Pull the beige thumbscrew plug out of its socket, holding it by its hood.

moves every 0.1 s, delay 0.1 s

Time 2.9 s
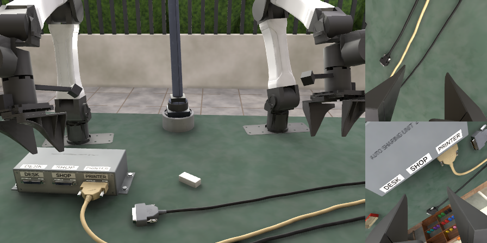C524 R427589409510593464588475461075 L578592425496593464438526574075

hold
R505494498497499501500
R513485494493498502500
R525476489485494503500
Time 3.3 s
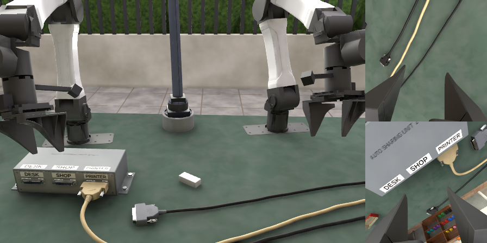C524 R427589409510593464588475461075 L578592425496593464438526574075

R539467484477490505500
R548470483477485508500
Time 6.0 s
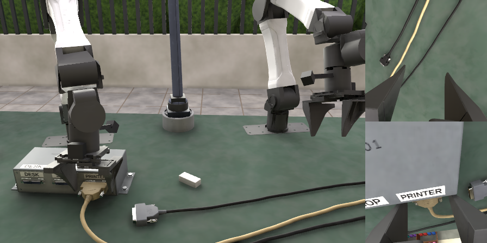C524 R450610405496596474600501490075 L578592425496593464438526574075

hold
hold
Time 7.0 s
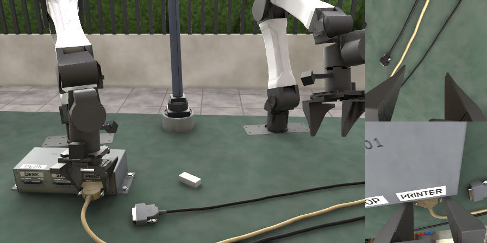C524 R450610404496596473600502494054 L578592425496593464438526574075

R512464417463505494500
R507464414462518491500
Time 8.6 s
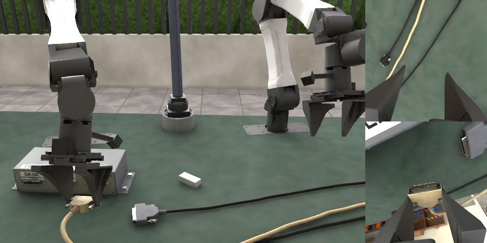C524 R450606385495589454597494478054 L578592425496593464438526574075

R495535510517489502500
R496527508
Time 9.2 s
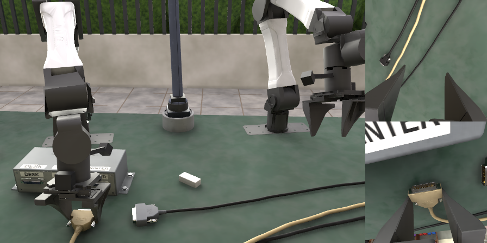C524 R448616388496596474599502490054 L578592425496593464438526574075

hold
hold
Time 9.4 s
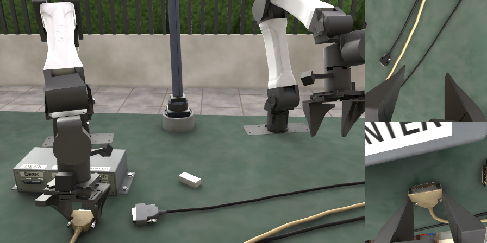C524 R448617388496596474599502490054 L578592425496593464438526574075

R500500500500500500500
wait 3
R500500500500500500521
hold
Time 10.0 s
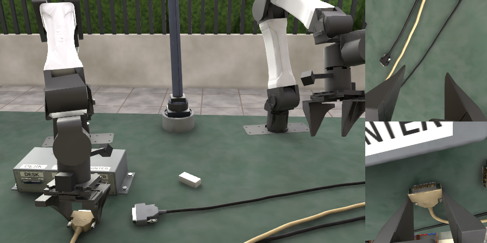C524 R448617388496596474599502490054 L578592425496593464438526574075

hold
hold
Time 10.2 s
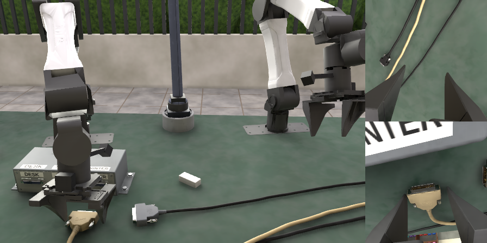C524 R449617388496596474599502490075 L578592425496593464438526574075

hold
R499493501502499499500
R499483502501499499500
R501462500493498495500
R503437495481495490500
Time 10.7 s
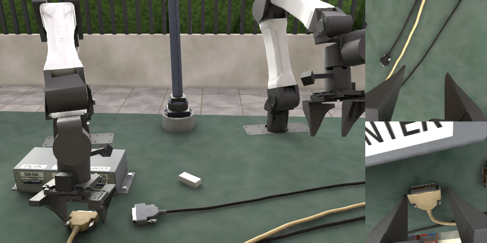C524 R448617388496596474599502490075 L578592425496593464438526574075

R505414492467493484500
R505398493456491480500
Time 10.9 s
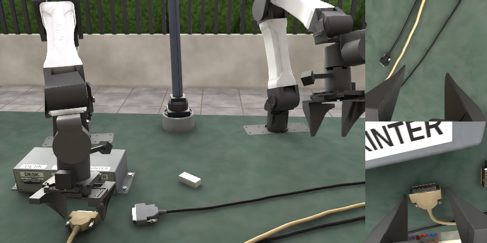C524 R448614389497596473600501490075 L578592425496593464438526574075

R501402501451491478500
R498416509452491479500
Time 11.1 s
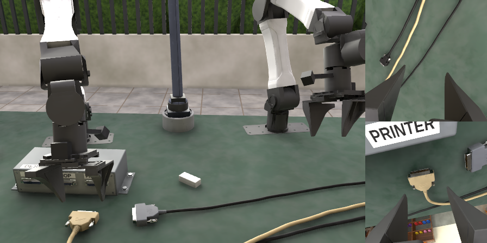C524 R449601389504591458599492493075 L578592425496593464438526574075

R495441517460492483500
R493463522470494488500
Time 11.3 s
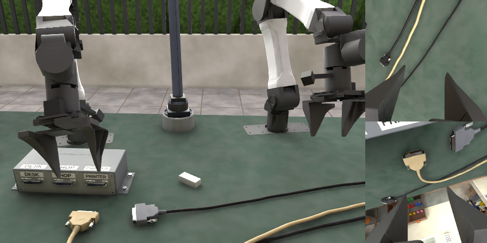C524 R448587390514578439598482499075 L578592425496593464438526574075

R494478517479495492500
hold
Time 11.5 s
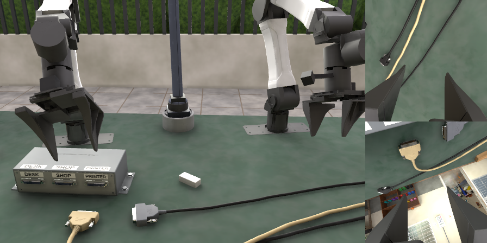C524 R447581394520567428597476505075 L578592425496593464438526574075

hold
hold
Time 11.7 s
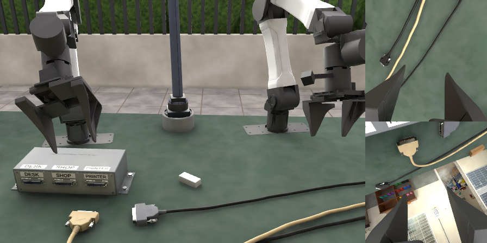C524 R446578397523561424596474508075 L578592425496593464438526574075

R501498498
R500499499
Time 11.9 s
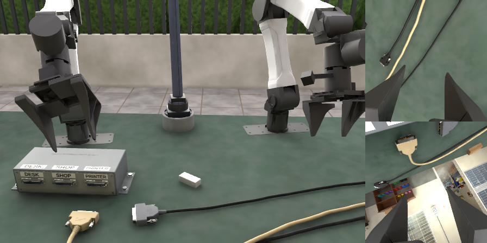C524 R446578397524559423596473509075 L578592425496593464438526574075

hold
hold
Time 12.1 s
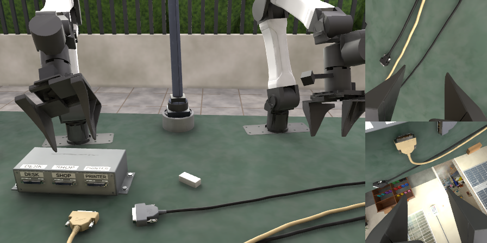C524 R446578396524559423596473509075 L578592425496593464438526574075

hold
hold
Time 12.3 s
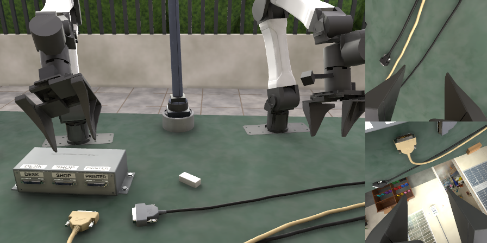C524 R446578396524559423596473510075 L578592425496593464438526574075

hold
hold
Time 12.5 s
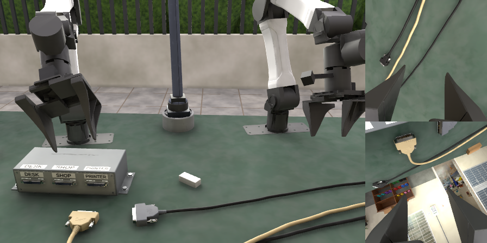C524 R446578396524559423596473510075 L578592425496593464438526574075

hold
hold
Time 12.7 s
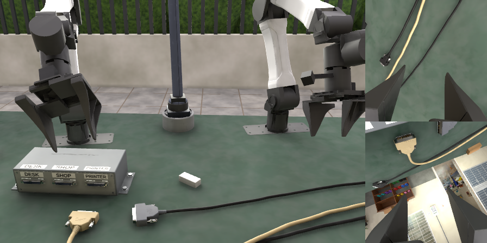C524 R446578396524558423596473510075 L578592425496593464438526574075

done
